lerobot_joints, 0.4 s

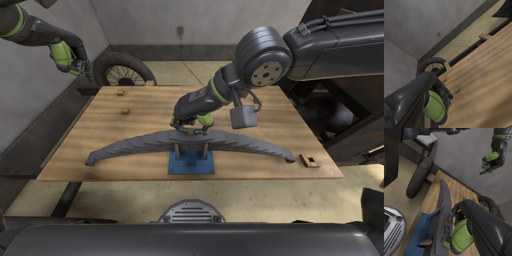R joints 124 37 -100 128 111 -46 13, 300 3 184, -1 0 -100, 22 98 -1, 5, tips 18 32 106, 19 60 109, 7 44 65, -10 40 58, -21 40 53. L joints 117 67 -77 118 88 -95 51, 414 276 280, 0 0 -100, -100 -1 0, 0, tips 21 -44 80, 17 -48 124, 6 -44 74, -10 -40 66, -23 -38 60. Torso joints 306. Base. Head 0 52. Camera 96 1 467, 61 0 -79, 0 -100 0
{"right_j1.pos": 124.3, "right_j2.pos": 36.6, "right_j3.pos": -100.4, "right_j4.pos": 128.5, "right_j5.pos": 110.7, "right_j6.pos": -45.9, "right_j7.pos": 13.4, "right_grip.pos": 5, "right_thumb_x.pos": 18.5, "right_thumb_y.pos": 32.1, "right_thumb_z.pos": 106.3, "right_index_x.pos": 18.5, "right_index_y.pos": 59.8, "right_index_z.pos": 108.6, "right_middle_x.pos": 6.5, "right_middle_y.pos": 43.8, "right_middle_z.pos": 65.5, "right_ring_x.pos": -9.7, "right_ring_y.pos": 40.3, "right_ring_z.pos": 58.1, "right_little_x.pos": -21.5, "right_little_y.pos": 40.1, "right_little_z.pos": 53.0, "left_j1.pos": 117.4, "left_j2.pos": 66.8, "left_j3.pos": -77.0, "left_j4.pos": 118.1, "left_j5.pos": 88.3, "left_j6.pos": -95.5, "left_j7.pos": 51.1, "left_grip.pos": 0, "left_thumb_x.pos": 20.9, "left_thumb_y.pos": -44.1, "left_thumb_z.pos": 80.2, "left_index_x.pos": 17.2, "left_index_y.pos": -47.5, "left_index_z.pos": 124.4, "left_middle_x.pos": 6.0, "left_middle_y.pos": -43.7, "left_middle_z.pos": 74.3, "left_ring_x.pos": -10.1, "left_ring_y.pos": -39.9, "left_ring_z.pos": 66.3, "left_little_x.pos": -22.6, "left_little_y.pos": -38.3, "left_little_z.pos": 60.2, "t1.pos": 305.8, "forward.pos": 0.0, "left.pos": 0.0, "turn_left.pos": 0.0, "pan.pos": -0.2, "tilt.pos": 52.0}

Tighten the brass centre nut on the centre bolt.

{"right_j1.pos": 141.4, "right_j2.pos": 27.7, "right_j3.pos": -108.9, "right_j4.pos": 136.6, "right_j5.pos": 90.4, "right_j6.pos": -48.9, "right_j7.pos": 74.5, "right_grip.pos": 0, "right_thumb_x.pos": 18.0, "right_thumb_y.pos": 37.5, "right_thumb_z.pos": 103.4, "right_index_x.pos": 20.1, "right_index_y.pos": 50.4, "right_index_z.pos": 103.2, "right_middle_x.pos": 6.6, "right_middle_y.pos": 44.8, "right_middle_z.pos": 62.4, "right_ring_x.pos": -9.7, "right_ring_y.pos": 41.2, "right_ring_z.pos": 56.6, "right_little_x.pos": -21.4, "right_little_y.pos": 40.8, "right_little_z.pos": 51.5, "left_j1.pos": 117.3, "left_j2.pos": 66.9, "left_j3.pos": -77.0, "left_j4.pos": 118.2, "left_j5.pos": 88.3, "left_j6.pos": -95.4, "left_j7.pos": 51.2, "left_grip.pos": 0, "left_thumb_x.pos": 20.8, "left_thumb_y.pos": -44.0, "left_thumb_z.pos": 80.1, "left_index_x.pos": 17.1, "left_index_y.pos": -48.1, "left_index_z.pos": 124.2, "left_middle_x.pos": 5.9, "left_middle_y.pos": -43.4, "left_middle_z.pos": 74.9, "left_ring_x.pos": -10.2, "left_ring_y.pos": -39.9, "left_ring_z.pos": 66.2, "left_little_x.pos": -22.4, "left_little_y.pos": -38.2, "left_little_z.pos": 60.5, "t1.pos": 306.3, "forward.pos": 0.0, "left.pos": 0.0, "turn_left.pos": 0.0, "pan.pos": -0.2, "tilt.pos": 52.0}
